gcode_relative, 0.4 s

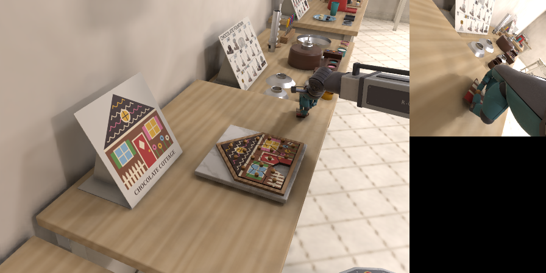R 649 -149 11, 0 0 -100, 66 -75 0, 0, tips 18 35 104, 19 58 103, 7 35 83, -8 30 75, -17 31 66. Base. Camera 29 1027 721, 59 -59 -55, -69 -72 4

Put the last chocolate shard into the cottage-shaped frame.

G91 G1 X-1.5 Y26.7 Z41.5 A0.4 B-0.2 C12.5 S0.0
M100 (thumb) 0.1 1.7 0.3
M100 (middle) 0.1 -1.6 -5.1
M100 (ring) 0.3 -1.4 -5.4
M100 (little) 1.1 -1.0 -6.5
